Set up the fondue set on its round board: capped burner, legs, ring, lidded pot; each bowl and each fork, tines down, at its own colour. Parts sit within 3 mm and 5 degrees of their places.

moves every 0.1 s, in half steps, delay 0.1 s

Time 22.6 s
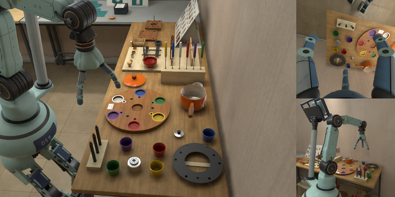C538 R447627432500600500539500592142t500418647i571541647m429541647e369560469

hold
R500494500
R500480500e500482500
R500464500e500464500
R503450500e500454500
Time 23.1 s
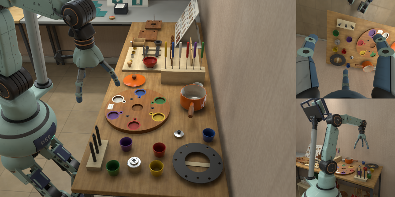C538 R447624432500600500540500592142t500418647i571541647m429541647e369558469

R504448498500500500500e500454500
R501452498e500452500
R500458500e500452500
R500464500e500452500
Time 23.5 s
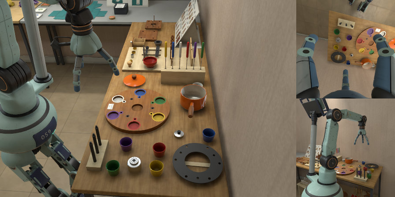C538 R448613432500600500540500592142t500418647i571541647m429541647e369548469

R500478500e500452500
R499494502e500470500
hold
hold
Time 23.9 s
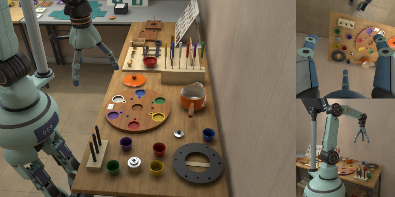C538 R448610431499600500540500592142t500418647i571541647m429541647e369539469

hold
hold
hold
hold
